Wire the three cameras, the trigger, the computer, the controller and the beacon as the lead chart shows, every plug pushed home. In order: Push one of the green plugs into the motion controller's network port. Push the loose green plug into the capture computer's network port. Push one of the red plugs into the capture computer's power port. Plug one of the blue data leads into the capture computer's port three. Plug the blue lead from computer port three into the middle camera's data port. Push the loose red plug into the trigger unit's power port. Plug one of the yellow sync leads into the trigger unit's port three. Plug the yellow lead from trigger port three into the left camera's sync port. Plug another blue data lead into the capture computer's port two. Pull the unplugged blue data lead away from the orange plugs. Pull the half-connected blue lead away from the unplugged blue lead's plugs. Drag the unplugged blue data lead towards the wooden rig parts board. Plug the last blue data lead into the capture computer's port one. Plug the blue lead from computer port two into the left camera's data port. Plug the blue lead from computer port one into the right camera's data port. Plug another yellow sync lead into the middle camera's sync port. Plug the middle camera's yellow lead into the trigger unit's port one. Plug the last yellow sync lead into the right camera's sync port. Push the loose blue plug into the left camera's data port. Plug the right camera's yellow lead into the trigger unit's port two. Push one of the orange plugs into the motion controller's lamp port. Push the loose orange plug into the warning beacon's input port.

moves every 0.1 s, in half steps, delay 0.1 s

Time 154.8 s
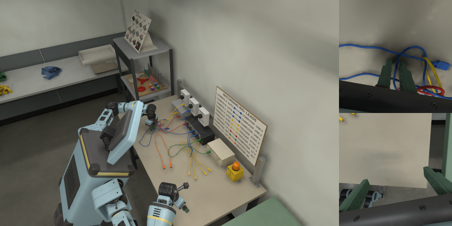C538 R501794421526594522565500424110e459766341 L449826607494600504555500584008e375771610

hold
hold
hold
L500482500
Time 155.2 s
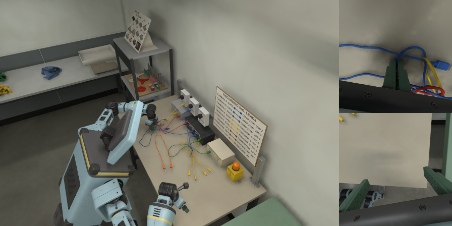C538 R501794421526594522565500424110e459766341 L449826607494600504555500584002e375771610

L493464501500502500500
L467456502502512499500
L443456501500524497500
L436458502500532494500
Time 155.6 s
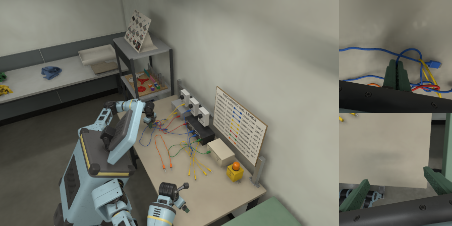C538 R501794421526594522565500424110e459766341 L445819607495600505560499580002e372769611

L442462502502536493500
L459468504503536495500e443484498
L473472505503536495500e462488495
L480474507505536493500
